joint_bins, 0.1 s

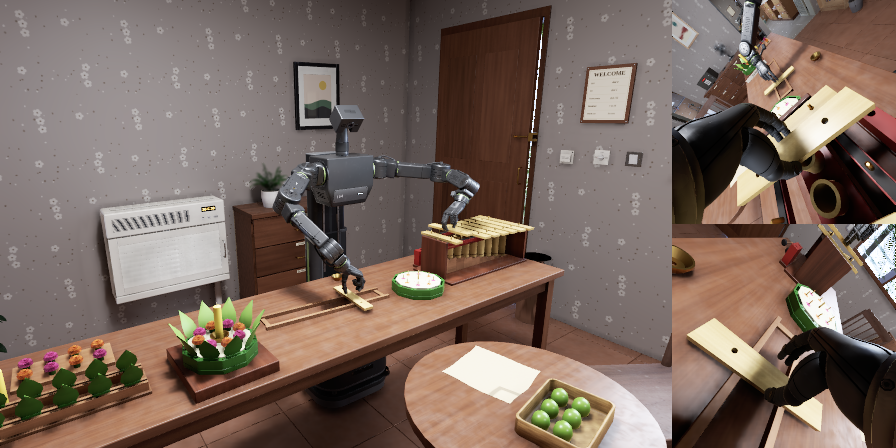R joints 76 49 -108 64 137 -56 -94, 534 -284 831, 0 0 -100, 7 100 0, 41, tips 13 12 105, 20 66 105, 5 66 105, -8 34 55, -18 33 50. L joints 83 56 -87 83 120 -69 -69, 533 242 992, 2 -1 -100, -3 100 -1, 35, tips 13 -16 105, 20 -63 105, 5 -64 105, -9 -36 47, -19 -36 42. Torso joints 752. Base. Camera 1777 -1169 1488, -81 53 -25, 55 83 -1

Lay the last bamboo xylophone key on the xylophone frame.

128 128 128 128 128 128 128 131 128 128 128 128 128 128 128 128 128 128 128 128 128 128 128 127 128 128 127 128 129 127 66 128 128 128 128 128 128 128 128 128 128 128 128 128 128 128 128 128 128 128
